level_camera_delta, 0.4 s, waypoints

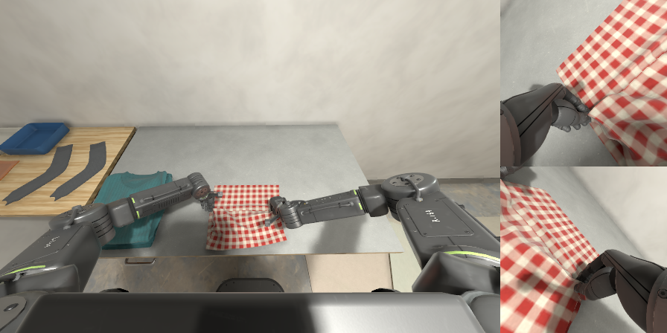R 104 697 295, 1 100 -2, -21 3 98, 0, tips 14 33 104, 18 44 106, 6 44 106, -11 38 102, -24 40 92. L -174 707 308, 1 87 -50, 0 -50 -87, 0, tips 12 -39 105, 18 -45 106, 4 -37 105, -10 -39 103, -23 -40 92. Base. Head 0 52. Camera 1530, 0 79 61, 100 0 0

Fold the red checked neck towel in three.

R504489501498500500500t504533481i498480490m498488493r500500500l500501500 L500500500t505466480i497523489m500509495r500499500 B500500500
